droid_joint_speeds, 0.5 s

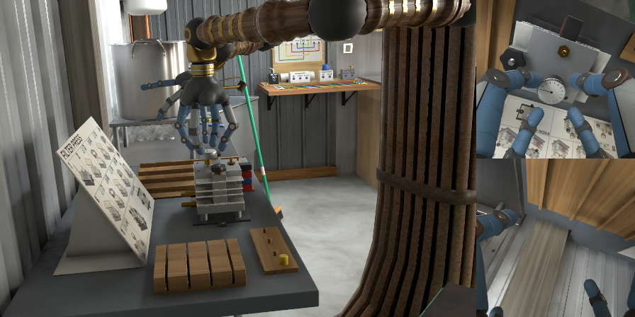R joints 93 81 -103 137 36 -77 8, 581 -506 197, 57 -29 -77, 67 71 22, 150, tips 0 -85 179, 146 0 157, 0 85 179, -146 0 157. L joints 16 88 -94 96 87 -86 34, 637 -79 190, 0 0 -100, -69 72 0, 62, tips 0 40 179, 41 0 179, 0 -41 179, -41 -1 179. Torso joints 444. Base. Camera 1141 1104 484, -43 -86 -25, -89 46 -4

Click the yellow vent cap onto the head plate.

[0.00, 0.01, 0.02, 0.00, 0.03, 0.00, 0.00, 0.24, 0.000, 0.000, 0.000, 0.000, 0.000, 0.000, 0.000, 0.000, 0.000, 0.000, 0.000, 0.000, 0.46, 0.06, 0.03, 0.28, 0.05, -0.01, -0.25, 0.82, 0.000, -0.019, 0.000, -0.019, 0.000, -0.001, 0.000, 0.017, -0.001, 0.019, 0.000, -0.001, -0.011, 0.000, 0.000, 0.000]
